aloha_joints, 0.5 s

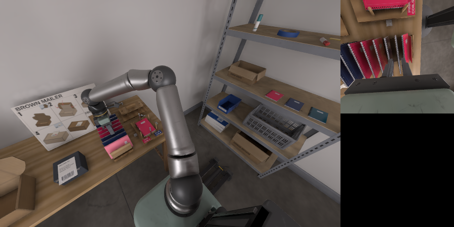R joints 27 47 65 96 -37 75 -40, 510 142 940, -20 0 -98, -98 5 20, 23. Torso joints 477. Base. Camera -3 102 1489, 55 -42 -72, -60 -80 0
[0.478, 0.828, 1.135, 1.679, -0.644, 1.313, -0.707, 0.21, 0.477, 0.000, 0.000, 0.000]

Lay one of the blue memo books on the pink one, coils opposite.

[0.460, 0.849, 1.129, 1.680, -0.658, 1.309, -0.732, 0.21, 0.477, 0.000, 0.000, 0.000]
